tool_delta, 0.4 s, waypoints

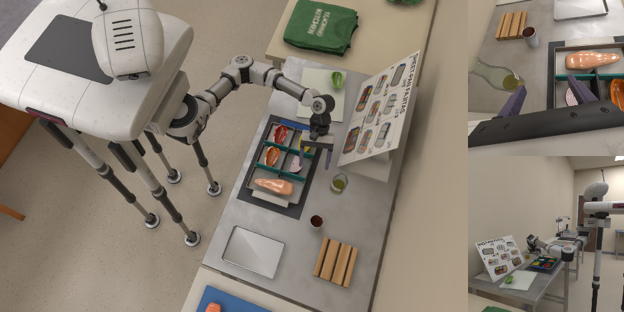R 191 1265 571, -12 73 -68, -99 0 17, 82. Base. Camera 1361, -7 90 44, 100 8 0

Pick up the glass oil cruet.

R506451502544525462500 B500500500
